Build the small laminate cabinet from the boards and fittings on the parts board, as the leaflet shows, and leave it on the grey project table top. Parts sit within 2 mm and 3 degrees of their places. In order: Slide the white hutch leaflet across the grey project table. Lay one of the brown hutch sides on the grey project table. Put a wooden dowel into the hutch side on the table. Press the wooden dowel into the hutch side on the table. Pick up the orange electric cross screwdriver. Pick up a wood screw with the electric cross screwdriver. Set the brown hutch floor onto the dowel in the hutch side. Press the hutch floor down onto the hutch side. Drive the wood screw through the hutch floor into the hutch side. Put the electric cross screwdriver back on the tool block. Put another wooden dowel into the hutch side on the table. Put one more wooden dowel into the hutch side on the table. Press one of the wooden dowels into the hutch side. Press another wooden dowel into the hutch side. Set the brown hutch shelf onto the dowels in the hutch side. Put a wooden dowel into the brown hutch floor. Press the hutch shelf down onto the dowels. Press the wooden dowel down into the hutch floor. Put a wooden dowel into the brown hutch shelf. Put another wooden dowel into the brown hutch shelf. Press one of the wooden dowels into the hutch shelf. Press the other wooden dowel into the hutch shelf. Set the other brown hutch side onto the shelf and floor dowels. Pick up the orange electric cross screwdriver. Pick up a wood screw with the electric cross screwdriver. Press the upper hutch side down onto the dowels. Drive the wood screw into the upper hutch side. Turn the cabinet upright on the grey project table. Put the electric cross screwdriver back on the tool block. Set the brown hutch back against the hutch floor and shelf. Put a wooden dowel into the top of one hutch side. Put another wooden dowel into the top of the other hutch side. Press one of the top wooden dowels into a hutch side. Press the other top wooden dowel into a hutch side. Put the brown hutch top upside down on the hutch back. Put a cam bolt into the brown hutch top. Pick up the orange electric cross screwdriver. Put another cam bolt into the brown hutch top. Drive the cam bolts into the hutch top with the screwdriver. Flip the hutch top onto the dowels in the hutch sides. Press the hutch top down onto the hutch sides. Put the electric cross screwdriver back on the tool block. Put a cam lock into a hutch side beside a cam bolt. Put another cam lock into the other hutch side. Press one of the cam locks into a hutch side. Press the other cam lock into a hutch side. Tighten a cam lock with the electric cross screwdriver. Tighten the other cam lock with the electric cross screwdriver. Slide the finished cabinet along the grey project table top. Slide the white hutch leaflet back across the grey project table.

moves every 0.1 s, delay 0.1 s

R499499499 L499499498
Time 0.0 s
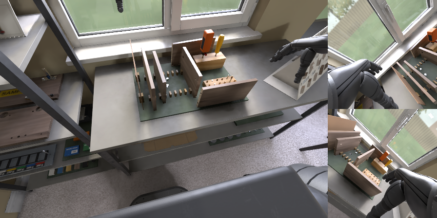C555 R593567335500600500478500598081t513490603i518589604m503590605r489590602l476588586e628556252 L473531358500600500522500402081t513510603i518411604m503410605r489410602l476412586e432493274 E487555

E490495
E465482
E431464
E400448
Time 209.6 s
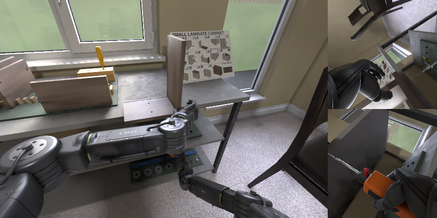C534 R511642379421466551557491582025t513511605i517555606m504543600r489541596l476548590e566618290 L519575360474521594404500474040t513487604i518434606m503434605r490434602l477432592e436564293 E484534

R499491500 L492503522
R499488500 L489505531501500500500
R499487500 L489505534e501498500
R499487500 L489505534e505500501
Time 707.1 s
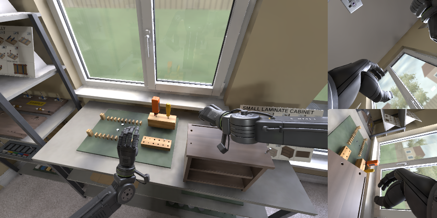C540 R546598349528578556426480565021t513522604i520556605m505557605r492533555l482533550e611540273 L476600335515479597496598522040t513487605i518434605m503434605r490433602l477432591e415623245 E510540

B519574501
B519573501
B518571500
B518568500
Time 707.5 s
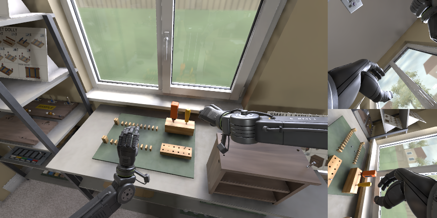C540 R546598349528578556426481565021t513522604i520556605m505557605r492533555l482533550e611540273 L476600335515479597496598522040t513487605i518434605m503434605r490433602l477432591e415623245 E510540

B517566500
B517563500
B516560500
B515555501
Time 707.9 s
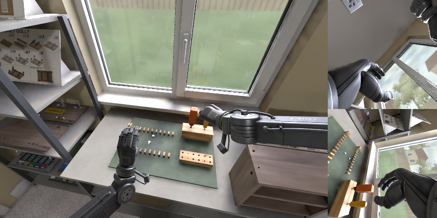C540 R547598349528578556426481565021t513522604i520556605m505557605r492533555l482533550e612540273 L476600335515479597496598522040t513487605i518434605m503434605r490433602l477432591e416623245 E510540

B513551501
B512547500
B511542500
B510536500
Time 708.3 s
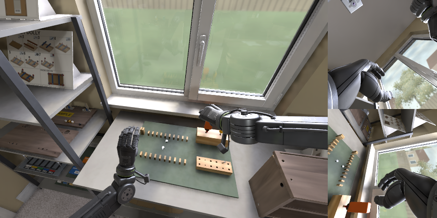C540 R547598349528578556426481565021t513522604i520556605m505557605r492533555l482533550e612540273 L476600335515479597496598522040t513487605i518434605m503434605r490433602l477432591e416623245 E510540

B508531500
B507526500
B505520500
B504514500
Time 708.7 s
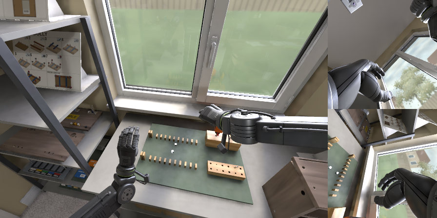C540 R547598349528578556426481565021t513522604i520556605m505557605r492533555l482533550e612540273 L476600335515479597496598522040t513487605i518434605m503434605r490433602l477432591e416623245 E510540

B502508500
hold
hold
hold
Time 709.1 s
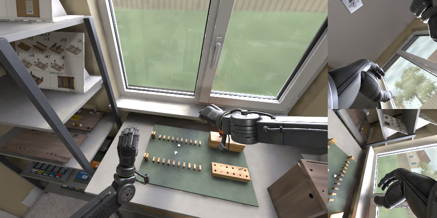C540 R547598349528578556426481565021t513522604i520556605m505557605r492533555l482533550e612540273 L477600335515479597496598522040t513487605i518434605m503434605r490433602l477432591e416623245 E510540

hold
hold
E499501
E484501
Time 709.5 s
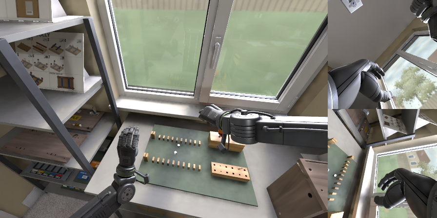C540 R546598349528578556426480565021t513522604i520556605m505557605r492533555l482533550e611540273 L476600335515479597496598522040t513487605i518434605m503434605r490433602l477432591e415623245 E510540

E456503
E422505
E398506
E391506
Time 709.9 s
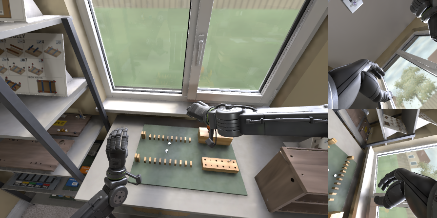C541 R529598355520578559418481554021t513522604i520556605m505557605r492533555l482533550e604540288 L462600331502479598493598521040t513487605i518434605m503434605r490433602l477432591e414623233 E502540

E406505
E437504
hold
hold
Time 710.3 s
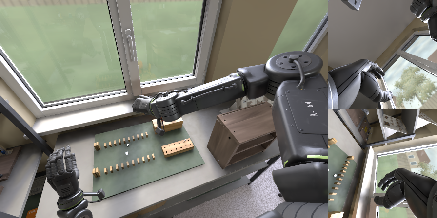C542 R477597356495578562403481517021t513522604i520556605m505557605r492533555l482533550e572540324 L424599307463479590485598516040t513487605i518434605m503434605r490433602l477432591e419622198 E479542

hold
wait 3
Ri500501500
Rt500497501i500505501m500502500r500500501
Rt500488502i500515502m500509502r499499510l501499503
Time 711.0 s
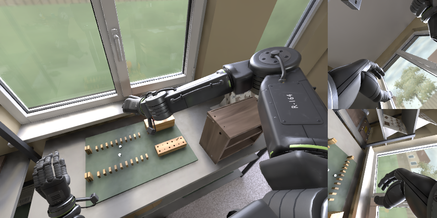C542 R471597354492578562403481512021t513522604i520556605m505557605r492533555l482533550e568540327 L421599303459479589485598516040t513487605i518434605m503434605r490433602l477432591e421622195 E476542

Rt500477501i499524501m499521502r498507531l501499519
Rt500473498i498525498m498526500r498535544l498518538
Rt500479497i498517497m498523498r498550535l493548533
Rr498546514l493553514
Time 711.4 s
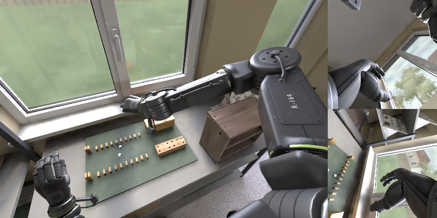C542 R471597354492578562403481512065t513501606i519581607m505576607r490542589l483533573e568540327 L421599303459479589485598516040t513487605i518434605m503434605r490433602l477432591e421622195 E476542

Rr501522501l496533498
Rr500511498l500512495
R502501499501500500500t500506501i500498501m500498500r501501499l501499500
R511513498506497499500t500508501i500495501m500495500r500497499
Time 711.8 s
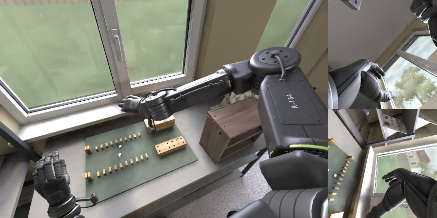C542 R471597354492578562403481512081t513490603i518588605m503590605r489586603l476584588e568540327 L421599303459479589485598516040t513487605i518434605m503434605r490433602l477432591e421622195 E476542

R522527497511493498500t500507501m500495500l500498502
R530539497516490497500i500496500m500495500r500496500
R534543498518489497500t500502500i500501500m500499500
R532544502518489497500t500505501i500499500m500499500e528537490 Le500500500
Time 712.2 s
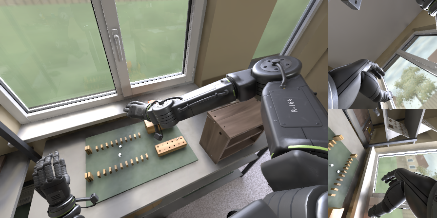C542 R477604354490572569402482505073t513498605i518582606m503584605r490583602l476582589e573546327 L421599303459479589485598516040t513487605i518434605m503434605r490433602l477432591e421622195 E476542

R529543508518490497500t500501500i500501500e525536489
R523542517517490497500t500503500i500498500m500498500e516532491
R518540525517490497500t500502500
R513539534516490497500t500497500i500500499
